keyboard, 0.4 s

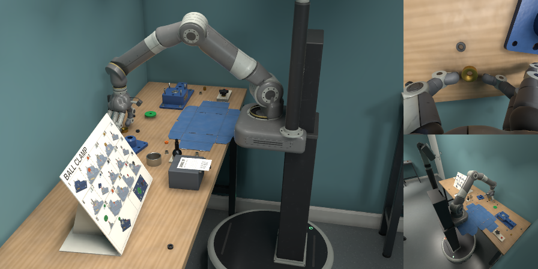R -356 938 1903, 0 100 0, -40 0 -92, 46, tips 0 -36 157, 30 123 159, 0 33 160, -30 125 157. Base. Camera 953, 0 45 89, 100 1 0

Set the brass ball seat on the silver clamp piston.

> f1 x16 thumb 0 6 0 middle 0 -6 0
